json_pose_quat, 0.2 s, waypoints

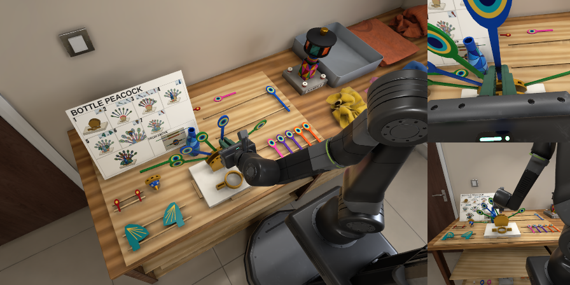R 459 243 188, 86 0 -50, 0 -100 0, 9. Base. Camera 62 513 944, 46 -27 -85, -48 -88 2
{"arm": {"position": [0.459, 0.243, 0.188], "rotation": [0.000, -0.867, 0.000, -0.499], "gripper": 0.009}, "base": [0.000, 0.000, 0.000]}

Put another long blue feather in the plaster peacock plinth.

{"arm": {"position": [0.461, 0.242, 0.188], "rotation": [0.000, -0.867, 0.001, -0.499], "gripper": 0.000}}
